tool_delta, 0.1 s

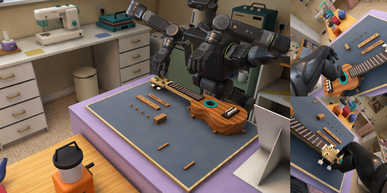R 83 589 1225, -1 100 1, -70 0 -72, 11, tips 15 29 125, 15 66 125, 7 44 74, -10 41 66, -21 39 60. L 215 483 1008, -1 100 0, 77 0 64, 10, tips 17 -29 106, 17 -65 108, 6 -43 74, -10 -40 66, -21 -39 59. Base. Camera 686, 0 51 86, 100 1 0

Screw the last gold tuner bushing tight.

R500500507500501464499t500500500i500500500m500500500r500500500l500500500 L500500500t500500500i500500500m500500500r500500500l500500500 B500500500
